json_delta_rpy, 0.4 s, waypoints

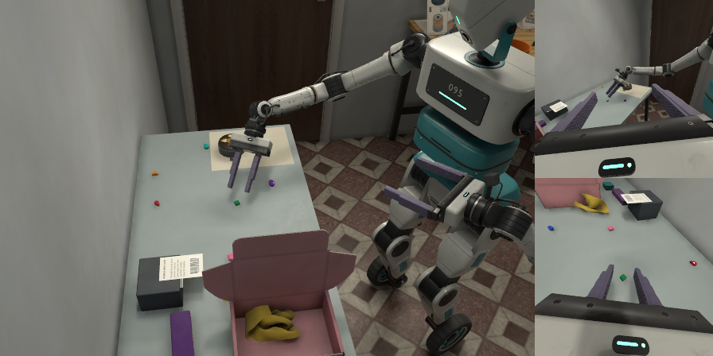R 672 -285 65, 58 51 -64, 66 -76 0, 47. L 409 129 318, 27 -96 -12, -96 -27 6, 128. Base. Camera 1121 713 1085, -36 -65 -67, -88 48 0

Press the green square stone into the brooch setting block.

{"right": {"position": {"x": -0.6, "y": -4.4, "z": -4.2}, "rotation": {"roll": 0.0, "pitch": 0.0, "yaw": 0.4}}, "left": {"position": {"x": 0.1, "y": 0.0, "z": 0.0}}}
